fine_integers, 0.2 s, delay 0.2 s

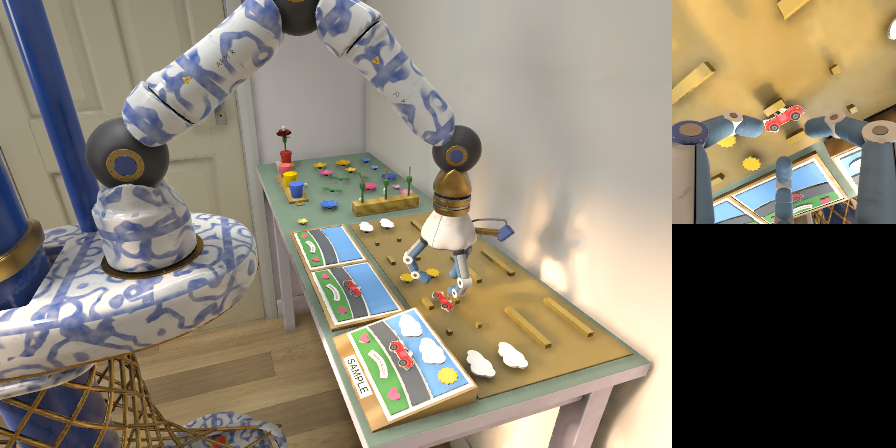R 546 -121 38, 0 -1 -100, -89 -45 0, 47, tips 0 -32 133, 27 16 133, -27 16 133. Base. Camera 191 -660 470, 25 86 -44, 96 -29 -3
54604,-12085,3768,26683,-16465,123,4698,0,-3176,13297,2701,1591,13261,-2721,1561,13262,0,0,0

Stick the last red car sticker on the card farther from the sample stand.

54604,-12076,2722,24041,-20153,218,4754,0,-3181,13288,2700,1626,13256,-2708,1614,13276,-6,-13,-2
